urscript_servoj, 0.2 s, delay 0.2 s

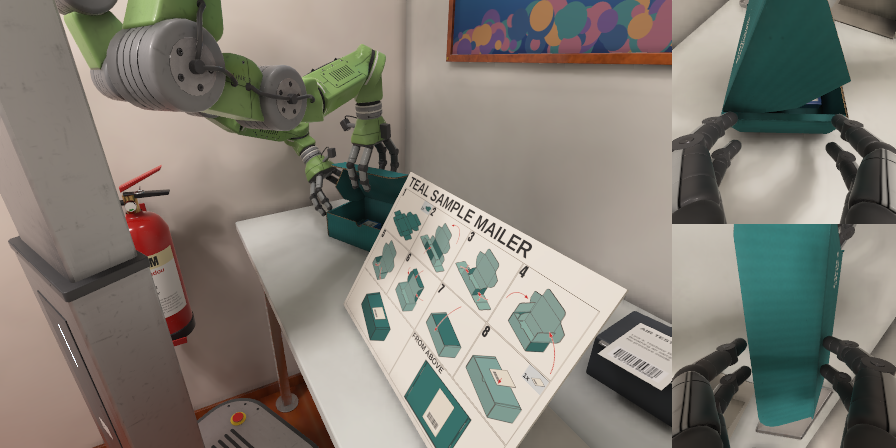R joints -5 -29 88 42 39 -118 49, 487 -161 191, 9 0 -100, 99 -7 9, 84, tips 18 -49 147, 18 51 147, -18 51 146, -18 -49 147. L joints -4 12 45 13 69 -90 13, 540 -2 75, -4 -66 -75, -100 7 -1, 104, tips 19 61 146, 18 -60 146, -18 -60 147, -18 60 147. Torso joints 818. Base. Camera -257 -682 490, 68 60 -42, 64 -77 -7
servoj([-0.0950, -0.5079, 1.5299, 0.7330, 0.6816, -2.0545, 0.8562]) # right
rq_move(85) # right
set_thumb([0.018, -0.049, 0.147]) # right
set_index([0.018, 0.051, 0.147]) # right
set_middle([-0.018, 0.051, 0.146]) # right
set_ring([-0.018, -0.049, 0.147]) # right
servoj([-0.0730, 0.2144, 0.7874, 0.2283, 1.2109, -1.5640, 0.2256]) # left
rq_move(44) # left
set_thumb([0.019, 0.061, 0.146]) # left
set_index([0.018, -0.060, 0.146]) # left
set_middle([-0.018, -0.060, 0.147]) # left
set_ring([-0.018, 0.060, 0.147]) # left
set_torso([0.818])
set_base([0.000, 0.000, 0.0000])

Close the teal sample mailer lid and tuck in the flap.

servoj([-0.0988, -0.5264, 1.5375, 0.7358, 0.6825, -2.0622, 0.8626]) # right
rq_move(92) # right
set_index([0.018, 0.047, 0.146]) # right
set_middle([-0.018, 0.047, 0.146]) # right
servoj([-0.0831, 0.2187, 0.7640, 0.2283, 1.1835, -1.5467, 0.2132]) # left
rq_move(74) # left
set_thumb([0.016, 0.055, 0.148]) # left
set_index([0.018, -0.052, 0.148]) # left
set_base([0.000, 0.000, -0.0001])
